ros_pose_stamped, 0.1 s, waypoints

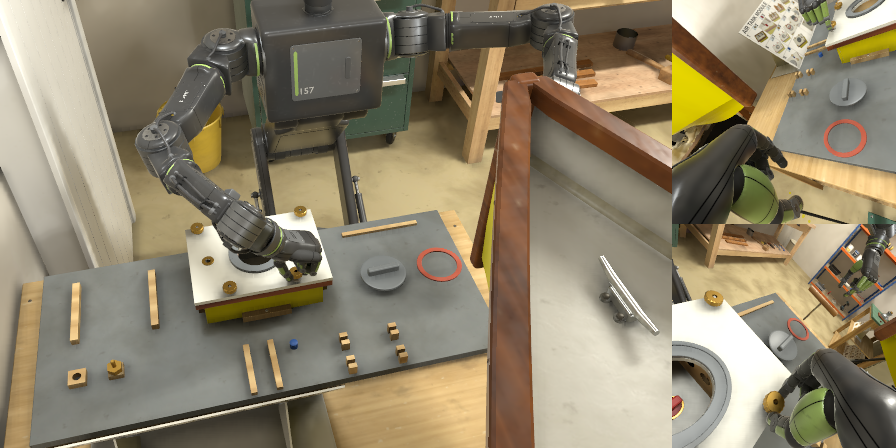R 546 -164 140, 0 0 -100, -26 97 0, 8, tips 17 30 124, 16 61 125, 7 45 63, -10 43 56, -22 41 51. L 497 296 191, 1 0 -100, -68 73 -1, 22, tips 15 -21 124, 15 -73 125, 7 -43 74, -10 -40 66, -21 -39 60. Base. Camera 1373 -308 1095, -69 18 -70, 25 97 1
right_pose: {position: {x: 0.5460, y: -0.1640, z: 0.1399}, orientation: {x: 0.132, y: -0.991, z: -0.002, w: 0.000}}
right_gripper: {position: 0.0084}
right_thumb: {thumb_x: 0.0166, thumb_y: 0.0296, thumb_z: 0.1241}
right_index: {index_x: 0.0159, index_y: 0.0612, index_z: 0.1250}
right_middle: {middle_x: 0.0068, middle_y: 0.0449, middle_z: 0.0626}
right_ring: {ring_x: -0.0099, ring_y: 0.0434, ring_z: 0.0557}
right_little: {little_x: -0.0216, little_y: 0.0414, little_z: 0.0508}
left_pose: {position: {x: 0.4973, y: 0.2957, z: 0.1907}, orientation: {x: -0.368, y: 0.930, z: -0.003, w: 0.003}}
left_gripper: {position: 0.0222}
left_thumb: {thumb_x: 0.0153, thumb_y: -0.0209, thumb_z: 0.1243}
left_index: {index_x: 0.0149, index_y: -0.0731, index_z: 0.1254}
left_middle: {middle_x: 0.0067, middle_y: -0.0431, middle_z: 0.0743}
left_ring: {ring_x: -0.0097, ring_y: -0.0401, ring_z: 0.0661}
left_little: {little_x: -0.0210, little_y: -0.0394, little_z: 0.0598}
base: {forward: 0.0000, left: 0.0000, turn_left: 0.000}

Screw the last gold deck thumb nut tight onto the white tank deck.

right_pose: {position: {x: 0.5461, y: -0.1640, z: 0.1402}, orientation: {x: 0.128, y: -0.992, z: 0.000, w: -0.002}}
right_gripper: {position: 0.0000}
right_thumb: {thumb_x: 0.0180, thumb_y: 0.0457, thumb_z: 0.1195}
right_index: {index_x: 0.0181, index_y: 0.0464, index_z: 0.1193}
right_middle: {middle_x: 0.0067, middle_y: 0.0439, middle_z: 0.0641}
right_ring: {ring_x: -0.0100, ring_y: 0.0429, ring_z: 0.0558}
right_little: {little_x: -0.0211, little_y: 0.0411, little_z: 0.0510}
left_pose: {position: {x: 0.4974, y: 0.2961, z: 0.1906}, orientation: {x: -0.365, y: 0.931, z: -0.003, w: 0.006}}
left_gripper: {position: 0.0225}
left_thumb: {thumb_x: 0.0150, thumb_y: -0.0202, thumb_z: 0.1243}
left_index: {index_x: 0.0149, index_y: -0.0728, index_z: 0.1254}
left_middle: {middle_x: 0.0066, middle_y: -0.0431, middle_z: 0.0745}
left_ring: {ring_x: -0.0097, ring_y: -0.0406, ring_z: 0.0655}
left_little: {little_x: -0.0208, little_y: -0.0394, little_z: 0.0599}
base: {forward: -0.0006, left: -0.0001, turn_left: 0.000}
